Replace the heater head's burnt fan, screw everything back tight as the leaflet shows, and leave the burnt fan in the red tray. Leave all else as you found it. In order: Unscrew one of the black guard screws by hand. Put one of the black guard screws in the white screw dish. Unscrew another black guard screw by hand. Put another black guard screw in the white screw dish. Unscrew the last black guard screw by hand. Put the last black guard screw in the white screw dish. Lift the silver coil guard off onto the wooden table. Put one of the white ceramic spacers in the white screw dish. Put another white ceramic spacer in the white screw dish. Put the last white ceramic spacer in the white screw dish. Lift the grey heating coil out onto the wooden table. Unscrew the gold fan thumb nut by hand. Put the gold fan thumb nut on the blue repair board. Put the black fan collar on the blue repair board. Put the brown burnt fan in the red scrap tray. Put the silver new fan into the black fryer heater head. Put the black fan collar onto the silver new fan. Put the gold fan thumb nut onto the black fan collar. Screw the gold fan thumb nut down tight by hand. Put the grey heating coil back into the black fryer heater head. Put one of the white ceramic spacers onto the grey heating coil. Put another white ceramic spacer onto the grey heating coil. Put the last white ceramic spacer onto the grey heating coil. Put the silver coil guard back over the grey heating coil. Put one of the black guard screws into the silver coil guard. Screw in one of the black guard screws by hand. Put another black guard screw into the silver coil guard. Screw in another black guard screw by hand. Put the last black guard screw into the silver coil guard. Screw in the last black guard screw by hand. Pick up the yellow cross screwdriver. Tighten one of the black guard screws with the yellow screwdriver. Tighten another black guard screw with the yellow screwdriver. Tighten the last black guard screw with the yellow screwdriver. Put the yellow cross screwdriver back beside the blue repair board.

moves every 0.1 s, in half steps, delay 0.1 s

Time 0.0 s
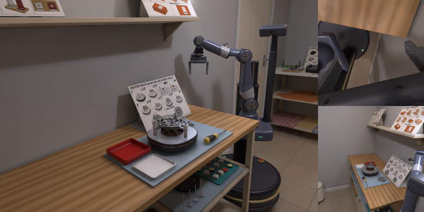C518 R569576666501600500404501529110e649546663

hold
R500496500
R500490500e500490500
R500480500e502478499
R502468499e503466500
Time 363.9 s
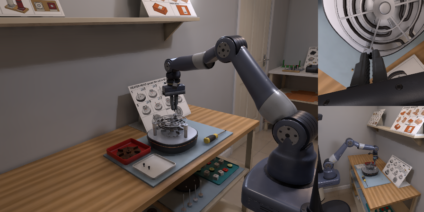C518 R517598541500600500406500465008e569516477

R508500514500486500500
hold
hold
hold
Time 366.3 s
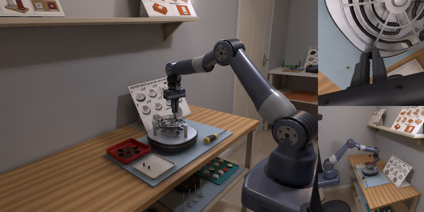C518 R518604543500600500410500457008e568519480

R502508499
R502508499
R502498499
hold
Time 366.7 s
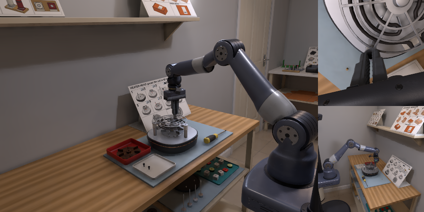C518 R518605543500600500410500457008e568520480

hold
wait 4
R502500499
R502502499500508500500
R502502499500550500500
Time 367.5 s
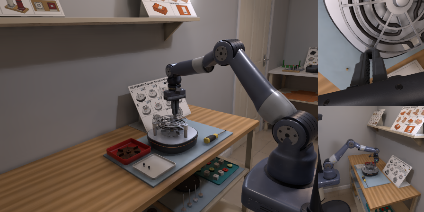C518 R518605543500600500410500457008e568520480

R502502499501594502500
R502502499501614502500
R503502498498618501500
R503502498498620501500
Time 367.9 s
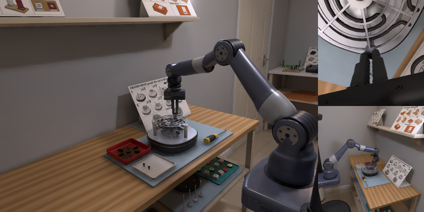C518 R518605543500600500403500525008e568519480

R503502498498618501500
R503504498498620501500
R502504496498620501500
R502504496498620501500
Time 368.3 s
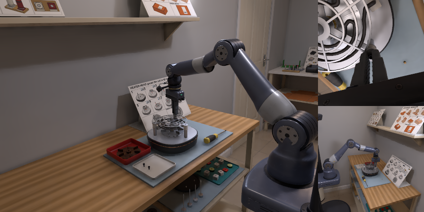C518 R518605543500600500459500591008e568519480

R502504496498618501500
R502504496498618501500
R502504496498620501500
R502504496498620501500
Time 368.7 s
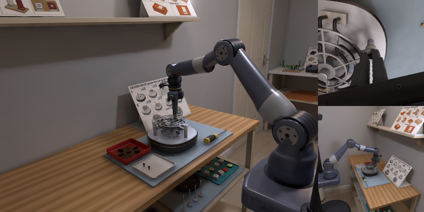C518 R518605543500600500546500589008e569519480

R499504496498618501500
R499504496498620501500
R499504496498618501500
R500504497498618501500
